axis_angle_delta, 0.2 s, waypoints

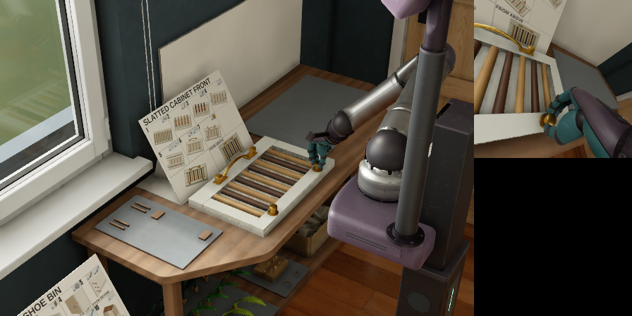R 421 -322 57, 0 1 -100, 85 -53 0, 18, tips 15 29 124, 24 61 125, 6 62 126, -10 42 56, -22 42 51. Base. Camera -480 1453 1382, 47 -69 -55, -83 -56 -1

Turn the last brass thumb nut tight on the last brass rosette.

position: -0.1 0.0 0.0; rotation: -0.02 0.01 -1.00 36.5; gripper: 0.3; thumb: 0.1 1.2 -0.3; index: -0.1 -0.6 -0.2; middle: 0.0 -0.9 -0.4; ring: 0.0 0.0 0.0; little: 0.1 -0.1 0.0
base: 0.0 0.0 0.0
